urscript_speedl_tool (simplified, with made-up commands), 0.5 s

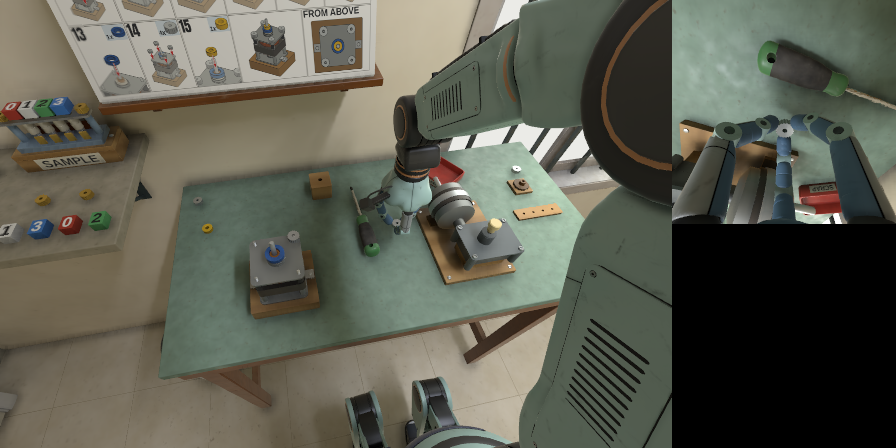R 130 527 384, 1 100 -1, -2 1 100, 17, tips 0 -16 146, 15 9 146, -15 8 146. Base. Camera 571, 0 81 59, 100 0 0

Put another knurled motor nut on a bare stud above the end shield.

speedl(in_tool([0.128, -0.078, -0.152, -0.01, 0.01, -0.96]), a=5)
rq_move(251)
set_thumb([0.000, 0.000, 0.000])
set_index([0.000, 0.000, 0.000])
set_middle([0.000, 0.000, 0.000])
set_base([0.000, 0.000, 0.000])
